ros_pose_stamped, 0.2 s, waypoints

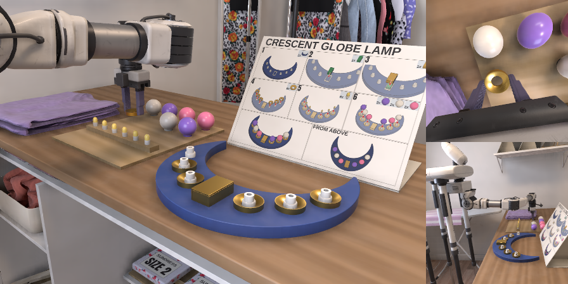R 749 326 41, 0 0 -100, 3 -100 0, 50. Base. Camera 72 -578 337, 71 61 -34, 66 -75 1
pose: {position: {x: 0.7487, y: 0.3263, z: 0.0414}, orientation: {x: 1.000, y: 0.013, z: -0.001, w: 0.000}}
gripper: {position: 0.0501}
base: {forward: 0.0000, left: 0.0000, turn_left: 0.000}

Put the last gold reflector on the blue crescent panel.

pose: {position: {x: 0.7431, y: 0.3109, z: 0.0834}, orientation: {x: 1.000, y: 0.013, z: -0.001, w: 0.000}}
gripper: {position: 0.0401}
base: {forward: 0.0001, left: -0.0001, turn_left: 0.000}
